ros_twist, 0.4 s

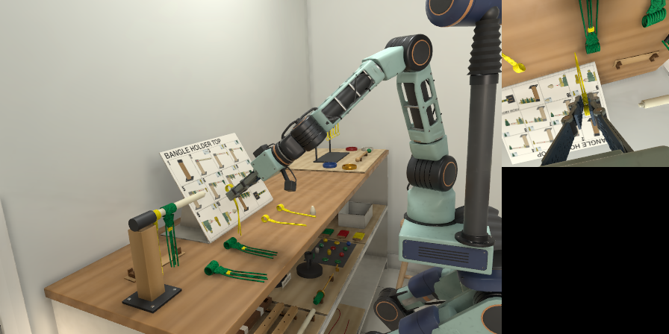R 507 346 145, 80 -1 -59, 1 100 0, 13. Base. Camera -22 1160 423, 49 -85 -21, -87 -49 -8

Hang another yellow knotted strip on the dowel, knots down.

twist: {linear: {x: 0.023, y: 0.136, z: 0.006}, angular: {x: -0.01, y: -0.82, z: 0.01}}
gripper: {position: 0.000}
cmd_vel: {linear: {x: 0.000, y: 0.000}, angular: {z: 0.000}}
